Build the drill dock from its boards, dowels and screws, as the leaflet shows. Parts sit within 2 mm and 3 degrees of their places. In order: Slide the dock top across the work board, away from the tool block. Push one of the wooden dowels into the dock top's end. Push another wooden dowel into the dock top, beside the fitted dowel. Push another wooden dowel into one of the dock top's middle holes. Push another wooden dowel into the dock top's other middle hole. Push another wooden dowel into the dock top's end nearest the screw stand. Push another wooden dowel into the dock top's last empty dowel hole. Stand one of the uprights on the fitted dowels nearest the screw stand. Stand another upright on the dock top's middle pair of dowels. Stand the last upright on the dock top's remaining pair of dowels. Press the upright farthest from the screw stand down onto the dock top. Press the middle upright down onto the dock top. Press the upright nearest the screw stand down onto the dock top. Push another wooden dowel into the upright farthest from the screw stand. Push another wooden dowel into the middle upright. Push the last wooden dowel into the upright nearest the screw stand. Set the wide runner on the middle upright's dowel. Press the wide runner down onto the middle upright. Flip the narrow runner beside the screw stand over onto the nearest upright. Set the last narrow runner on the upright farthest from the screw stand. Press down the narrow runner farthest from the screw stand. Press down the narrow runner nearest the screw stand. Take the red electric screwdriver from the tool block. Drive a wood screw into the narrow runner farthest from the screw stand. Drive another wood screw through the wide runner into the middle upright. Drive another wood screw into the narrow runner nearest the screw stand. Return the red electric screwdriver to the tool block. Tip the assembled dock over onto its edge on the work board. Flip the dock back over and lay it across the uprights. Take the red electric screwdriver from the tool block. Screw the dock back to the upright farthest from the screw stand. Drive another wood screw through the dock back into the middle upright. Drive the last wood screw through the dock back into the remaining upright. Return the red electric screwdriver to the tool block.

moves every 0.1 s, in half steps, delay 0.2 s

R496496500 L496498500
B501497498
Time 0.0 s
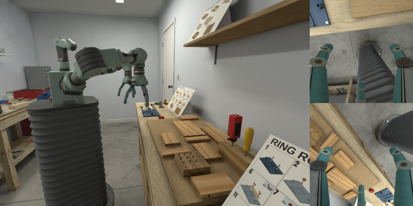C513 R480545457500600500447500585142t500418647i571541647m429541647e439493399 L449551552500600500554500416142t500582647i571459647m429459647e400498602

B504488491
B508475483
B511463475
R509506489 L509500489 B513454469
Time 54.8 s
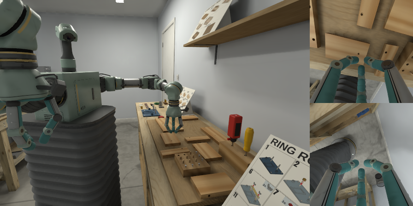C513 R435537326500600500428500431016t500484647i514508646m486508646e376502297 L528588452501600500581500441016t500516646i514492647m486492646e497525519

L507490352
L507490354500498500500
L506492358
L506498366498498500500
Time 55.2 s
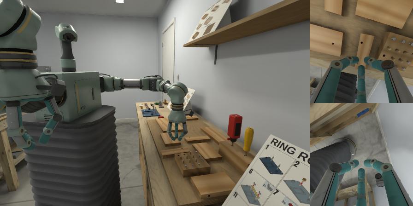C513 R435537326500600500428500431016t500484647i514508646m486508646e376502297 L529587428500600500582500442016t500516646i514492647m486492646e502524496

L504518396
L503538430
L500538466
hold
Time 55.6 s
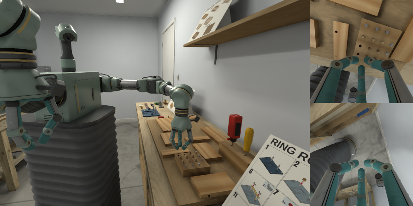C513 R435537326500600500428500431016t500484647i514508646m486508646e376502297 L530588407499600500582501443016t500516646i514492647m486492646e500524473

L498508498
hold
hold
hold
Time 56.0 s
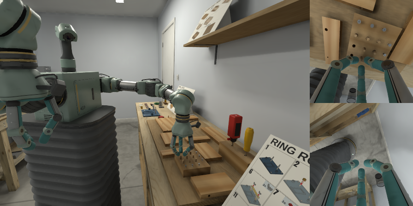C513 R435537326500600500428500431016t500484647i514508646m486508646e376502297 L530593404500600500582500443016t500516646i514492647m486492646e498528468

L496506502
L496516504
L496522504
L498522504
L498514504
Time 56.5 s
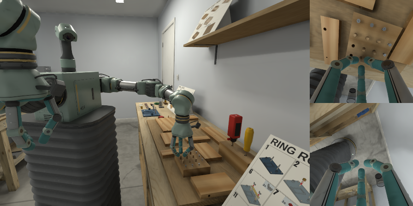C513 R435537326500600500428500431016t500484647i514508646m486508646e376502297 L530594404500600500582500443016t500516646i514492647m486492646e498528467

hold
hold
hold
hold
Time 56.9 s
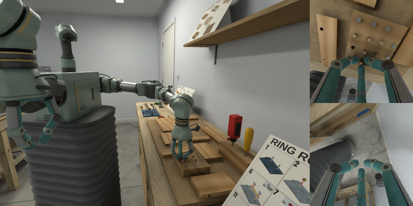C513 R435537326500600500428500431016t500484647i514508646m486508646e376502297 L530597404500600500582500443016t500516646i514492647m486492646e498531467

hold
L498498504
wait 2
L498496504t500495500i495503500m504502500
hold
Lt500495500i495503500m504502500
Lt500495500i495503499m504502500
Lt500495500i495503499m504502500
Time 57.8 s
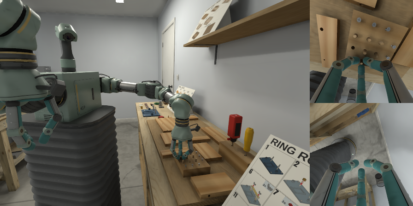C513 R435537326500600500428500431016t500484647i514508646m486508646e376502297 L530597404500600500582500443009t500512647i511494647m489493647e498531468

Lt500499499i497501499m502501499
Lt500499498i496502497m503502497
hold
L496490504i497502498m503502498
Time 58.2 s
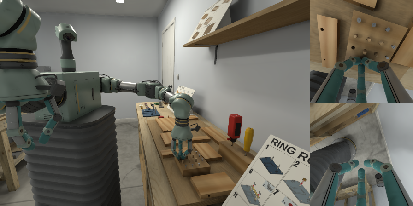C513 R435537326500600500428500431016t500484647i514508646m486508646e376502297 L530597404500600500582500443004t500510647i508495648m490494647e498530468

L496476504i498501499
L498452504
L498432506
L498428526
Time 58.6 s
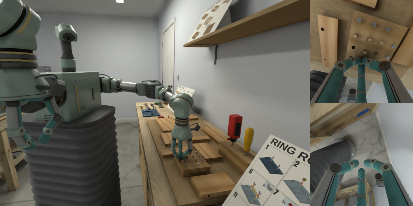C513 R435537326500600500428500431016t500484647i514508646m486508646e376502297 L530596404500600500582500443004t500510646i508496647m490495646e498530468

L499444562
L501466600e517488595
L503486629
L504496641
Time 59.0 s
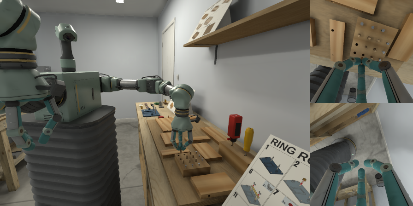C513 R435537326500600500428500431016t500484647i514508646m486508646e376502297 L530586407500600500582500443004t500510646i508496647m490495646e499523472

L503502645
L503504645
L501504644
L501504646
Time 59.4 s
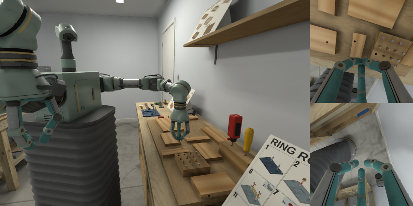C513 R435537326500600500428500431016t500484647i514508646m486508646e376502297 L531585428500600499582499443004t500510646i508496647m490495646e502523493

L503504647
L503504647
L503504647
L503502647
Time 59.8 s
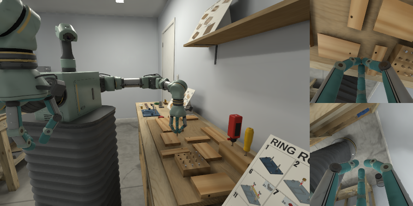C513 R435537326500600500428500431016t500484647i514508646m486508646e376502297 L532586451500600500582499443004t500510646i508496647m490495646e499523514

L503502647
L503502647
L503504645
L503504647
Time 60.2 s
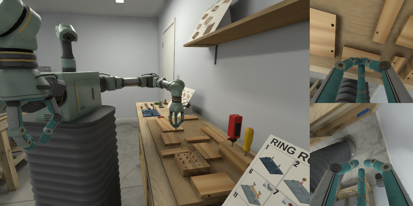C513 R435537326500600500428500431016t500484647i514508646m486508646e376502297 L534587474500600500582500443004t500510646i508496647m490495646e492522532

L503504645
L503504647
L503504645
L503504645
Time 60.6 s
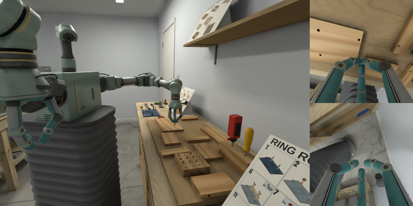C513 R435537326500600500428500431016t500484647i514508646m486508646e376502297 L535588498500600500582500443004t500510646i508496647m490495646e484522546

L503504645
L503512629
L501530598
L499536562
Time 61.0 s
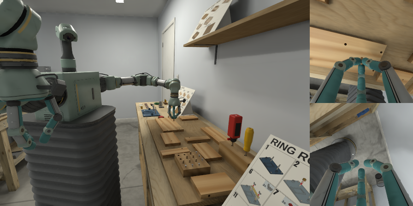C513 R435537326500600500428500431016t500484647i514508646m486508646e376502297 L536589521500600499582500443004t500510646i508496647m490495646e475522556

L500528532
hold
L498502504502500498500
hold
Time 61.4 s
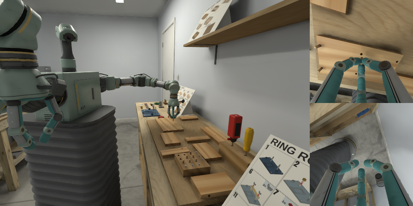C513 R435537326500600500428500431016t500484647i514508646m486508646e376502297 L537594534500600499582500443004t500510646i508496647m490495646e472524559

hold
hold
hold
hold
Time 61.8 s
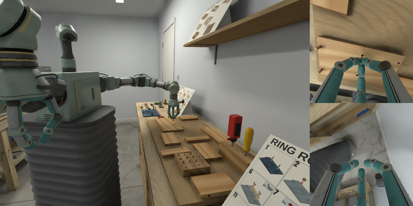C513 R435537326500600500428500431016t500484647i514508646m486508646e376502297 L537594534500600500582500443004t500510646i508496647m490495646e472524559

L498498498
L498498496
hold
hold
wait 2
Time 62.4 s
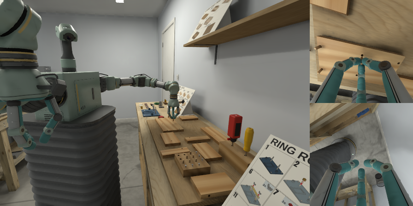C513 R435537326500600500428500431016t500484647i514508646m486508646e376502297 L537594534500600500582500443004t500510646i508496647m490495646e472524559

L500508500
L500516500
L500522500
L500522500
L500516500
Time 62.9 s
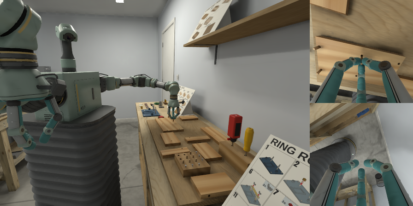C513 R435537326500600500428500431016t500484647i514508646m486508646e376502297 L537596534500600500582500443004t500510646i508496647m490495646e472525559

L498510502
L496504504
L495502510
hold
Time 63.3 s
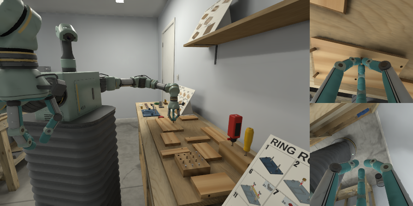C513 R435537326500600500428500431016t500484647i514508646m486508646e376502297 L537599534500600500582500443004t500510646i508496647m490495646e472527558

L495500508
Li499502499
hold
hold
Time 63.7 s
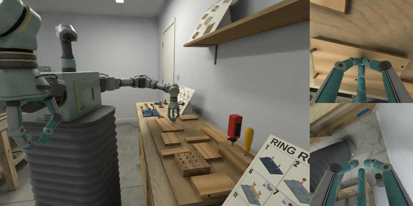C513 R435537326500600500428500431016t500484647i514508646m486508646e376502297 L537599534500600500582500443005t500511647i507496646m490494646e472527559

Li498500500m502502499
Lt500497499i499500500
Lt500499500m501501500
Lt500501500i501500500m499500500
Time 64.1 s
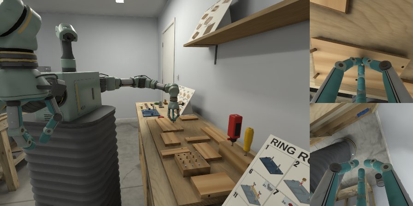C513 R435537326500600500428500431016t500484647i514508646m486508646e376502297 L537599535500600500582500443005t500512647i507497646m490494646e472527559

Lt500502500i502499500m498499500
Lt500503500i504498500m497498500
hold
Li503498500m499499500
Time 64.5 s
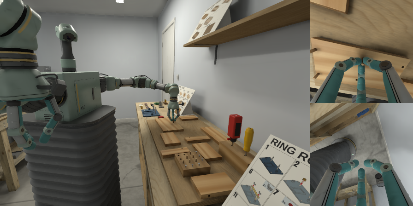C513 R435537326500600500428500431016t500484647i514508646m486508646e376502297 L537599535500600500582500443007t500513647i508496646m489494647e472527559

Li503498500m499500500
L498496500
L498480498i502498500
L500464496
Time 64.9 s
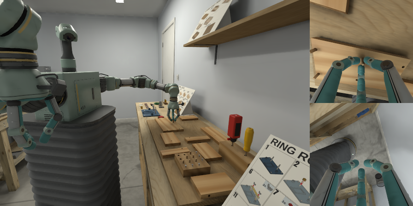C513 R435537326500600500428500431016t500484647i514508646m486508646e376502297 L537599535500600500582500443013t500515647i512494646m487492647e472527559

L500464496
L498476496
hold
hold
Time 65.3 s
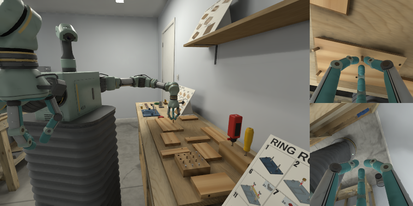C513 R435537326500600500428500431016t500484647i514508646m486508646e376502297 L537596534501600500582500443015t500515647i513492646m487493647e472525559

Lt500500499
hold
Lt500494500i496502501m504502500
Lt500495500
Lt500495500i496502500m504502500
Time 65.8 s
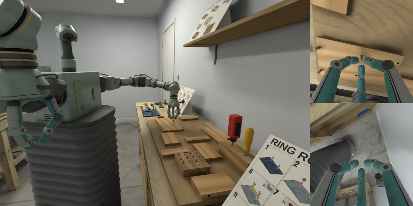C513 R435537326500600500428500431016t500484647i514508646m486508646e376502297 L537594534500600500582500443014t500515646i513492646m487493647e472525559

Lt500495500i495503500m505503500
Lt500495500i495503500
Lt500495500i495503500m505503500
L498500500498500500500t500497499i496503498m504502498
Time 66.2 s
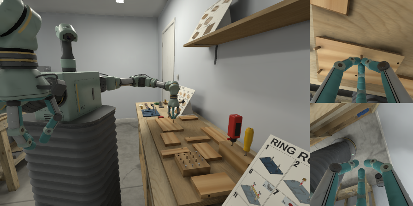C513 R435537326500600500428500431016t500484647i514508646m486508646e376502297 L537594534500600500582500443002t500508647i508495647m492495647e472525559

L498508500t500495497i493504496m507504496
L500516500t500494497
L500522500
L500526500
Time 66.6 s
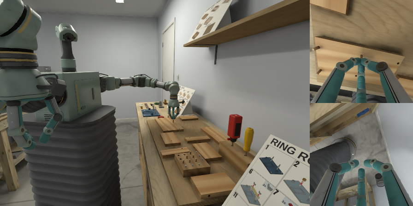C513 R435537326500600500428500431016t500484647i514508646m486508646e376502297 L537595534500600500582500443000t500507647i507496648m493496647e472525559

L498528500t500493497i492505495m508506496
L498530502
hold
L498522502500500502500
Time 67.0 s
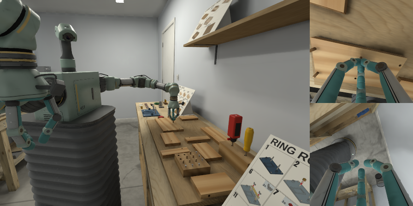C513 R435537326500600500428500431016t500484647i514508646m486508646e376502297 L537598534501600499582499443000t500505647i505496647m495496646e472526559

hold
hold
L498508502t500497498i496503498m504503498
L498496502500500500500t500499500i499501500m500501500
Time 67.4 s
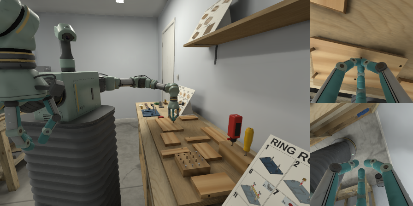C513 R435537326500600500428500431016t500484647i514508646m486508646e376502297 L537599534501600499583499444000t500505647i505496646m495496647e473527558

L498478502t500501500i501499500m499500500
L498460496498500498500t500502500i502499500m498499500
L500448474t500504499i503498499m497498499
L500450444t500509500i507496500m493496500
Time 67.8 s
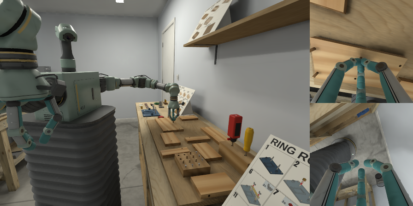C513 R435537326500600500428500431016t500484647i514508646m486508646e376502297 L537598534500600499583500443000t500507647i506495647m494495647e472527558

L503464408500500500500t500508500i506497500m493497500
L505478382
L508488368
L508492364i501500500
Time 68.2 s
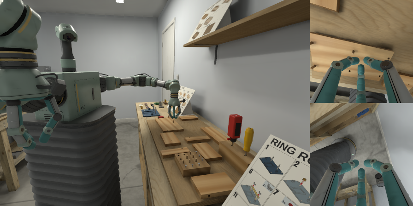C513 R435537326500600500428500431016t500484647i514508646m486508646e376502297 L538591524501600499582498443014t500516647i512492646m488492647e474524557

L506492364
L504492362
L504490362
L504492362
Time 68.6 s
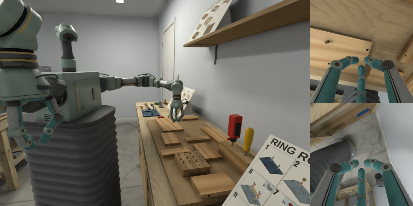C513 R435537326500600500428500431016t500484647i514508646m486508646e376502297 L539590503501600499583499444016t500516647i513492646m486492647e482523548

L506492362
L506492364
L508492364500500500500
L506492364
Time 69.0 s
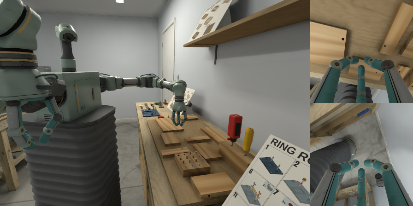C513 R435537326500600500428500431016t500484647i514508646m486508646e376502297 L540589480501600499583499444016t500516647i514492646m486492647e491524535

L506492364500502500500
L506492362
L506492364
L506492364500500500500
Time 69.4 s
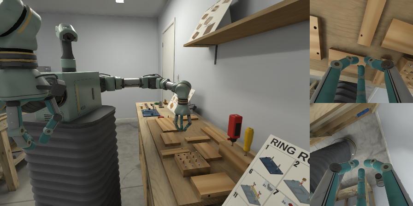C513 R435537326500600500428500431016t500484647i514508646m486508646e376502297 L541588458500600499582500443016t500516647i514492646m486492647e498523517

L506492364
L506492364
L505494370
L505498380
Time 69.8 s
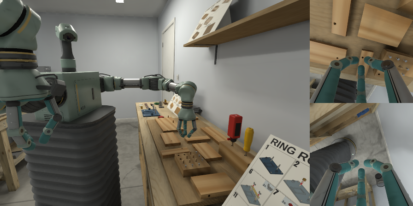C513 R435537326500600500428500431016t500484647i514508646m486508646e376502297 L542587436500600500582500443016t500516647i514492646m486492647e502523497

L503518408
L501538438
L498538470
hold
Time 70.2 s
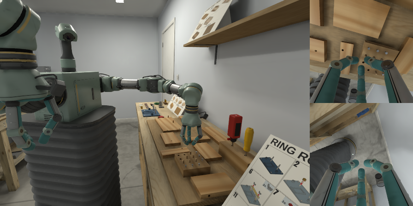C513 R435537326500600500428500431016t500484647i514508646m486508646e376502297 L543588417500600500582500443016t500516647i514492646m486492647e500523475

hold
hold
hold
hold
